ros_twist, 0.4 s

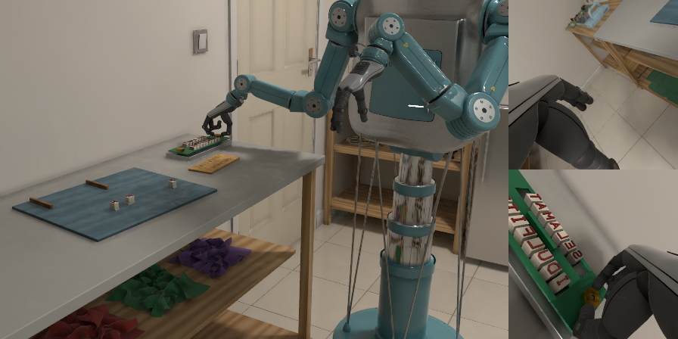R 143 -706 875, -1 0 -100, 44 -90 -1, 13, tips 17 27 107, 17 66 108, 7 44 66. L 469 56 1106, 0 0 -100, -100 0 0, 96, tips 15 12 123, 21 -106 124, 4 -106 125. Base. Camera 1576 752 1406, -71 -63 -31, -67 75 0

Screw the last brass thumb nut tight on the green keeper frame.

right_twist: {linear: {x: 0.003, y: 0.000, z: -0.002}, angular: {x: 0.01, y: 0.01, z: 2.17}}
right_gripper: {position: 0.014}
right_thumb: {thumb_x: 0.000, thumb_y: 0.000, thumb_z: 0.000}
right_index: {index_x: 0.000, index_y: 0.003, index_z: 0.000}
right_middle: {middle_x: 0.000, middle_y: 0.000, middle_z: 0.010}
left_twist: {linear: {x: 0.000, y: 0.000, z: 0.000}, angular: {x: 0.00, y: 0.00, z: 0.00}}
left_gripper: {position: 0.096}
left_thumb: {thumb_x: 0.000, thumb_y: 0.000, thumb_z: 0.000}
left_index: {index_x: 0.000, index_y: 0.000, index_z: 0.000}
left_middle: {middle_x: 0.000, middle_y: 0.000, middle_z: 0.000}
cmd_vel: {linear: {x: 0.000, y: 0.000}, angular: {z: 0.000}}
